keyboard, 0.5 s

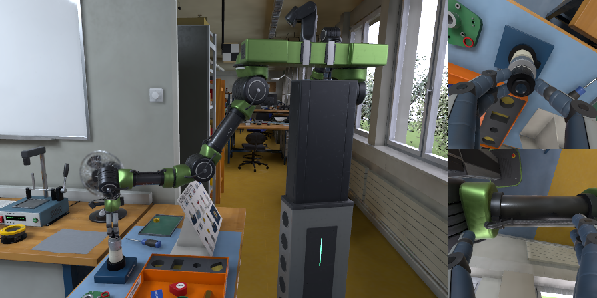R 539 -68 1495, 0 100 0, -18 0 98, 126, tips 0 -75 145, 12 74 147, -12 74 147. L -425 532 1100, 0 100 -2, -24 2 97, 28, tips 0 23 144, 12 -22 146, -12 -22 146. Base. Camera 1558, 0 18 98, 100 -1 0

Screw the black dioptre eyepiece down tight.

L> a1 f1 q21 z7 thumb 0 17 5 index 0 -15 4 middle 0 -14 3
